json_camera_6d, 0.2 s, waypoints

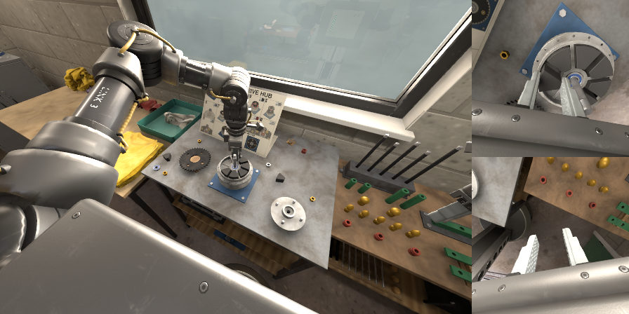R 477 131 356, 0 66 75, 98 -14 12, 39. L 1 -13 654, 0 66 75, -8 75 -66, 32. Base. Head 22 49. Camera 605, 0 -66 -75
{"right": {"position": [0.477, 0.131, 0.356], "rotation": [-0.183, -0.741, 0.646, 0.983, -0.140, 0.118], "gripper": 0.039}, "left": {"position": [0.001, -0.013, 0.654], "rotation": [0.997, 0.063, -0.052, -0.081, 0.751, -0.656], "gripper": 0.032}, "base": [0.000, 0.000, 0.000], "head": [0.391, 0.852]}

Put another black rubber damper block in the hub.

{"right": {"position": [0.477, 0.131, 0.356], "rotation": [-0.183, -0.741, 0.646, 0.983, -0.140, 0.118], "gripper": 0.039}, "left": {"position": [0.000, -0.007, 0.661], "rotation": [0.997, 0.062, -0.052, -0.081, 0.751, -0.655], "gripper": 0.000}, "base": [0.000, 0.000, 0.000], "head": [0.390, 0.852]}
